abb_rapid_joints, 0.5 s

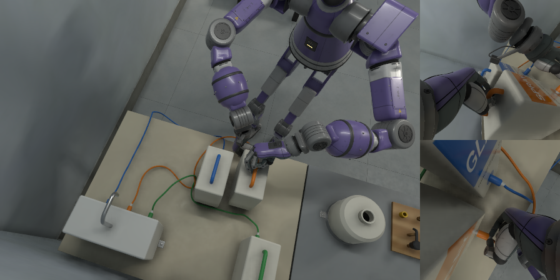R joints 105 10 -110 73 95 -50 132, 508 117 823, -19 80 -57, 26 -52 -81, 0, tips 17 36 107, 19 56 108, 6 44 74, -10 40 66. L joints 80 50 -52 106 56 -50 -24, 609 160 994, 55 12 -82, -44 88 -17, 0, tips 18 -43 120, 22 -62 124, 5 -54 122, -10 -42 57. Torso joints 433. Base. Camera 942 204 1840, -34 -24 -91, -67 74 5
T_ROB_R: MoveAbsJ [105.5,9.6,-109.6,73.0,95.5,-49.6,132.2], vmax, fine, tool0;
T_ROB_R: g_MoveTo 0.0;
T_ROB_R: Set_thumb [17.4,36.0,106.7];
T_ROB_R: Set_index [18.6,56.4,108.3];
T_ROB_R: Set_middle [6.3,43.7,73.9];
T_ROB_R: Set_ring [-9.7,39.9,66.0];
T_ROB_L: MoveAbsJ [79.8,50.3,-51.7,105.6,56.1,-49.8,-23.5], vmax, fine, tool0;
T_ROB_L: g_MoveTo 0.0;
T_ROB_L: Set_thumb [18.4,-43.4,120.0];
T_ROB_L: Set_index [22.3,-62.2,123.7];
T_ROB_L: Set_middle [5.3,-53.5,121.6];
T_ROB_L: Set_ring [-10.0,-41.8,56.8];
Set_torso [433.2];
Set_base [0.0,0.0,0.0];

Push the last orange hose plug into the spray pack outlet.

T_ROB_R: MoveAbsJ [105.1,8.5,-108.6,70.6,97.3,-51.3,129.9], vmax, fine, tool0;
T_ROB_R: Set_thumb [21.5,60.9,88.3];
T_ROB_R: Set_index [24.9,30.9,88.9];
T_ROB_R: Set_middle [6.3,43.8,68.2];
T_ROB_R: Set_ring [-9.7,39.9,60.5];
T_ROB_L: MoveAbsJ [79.3,49.3,-53.2,104.3,54.9,-51.2,-23.6], vmax, fine, tool0;
T_ROB_L: Set_thumb [21.6,-75.1,100.6];
T_ROB_L: Set_index [20.2,-39.6,114.7];
T_ROB_L: Set_middle [5.1,-39.5,114.1];
T_ROB_L: Set_ring [-10.0,-42.4,55.5];
Set_torso [432.4];
Set_base [0.0,-0.1,0.0];
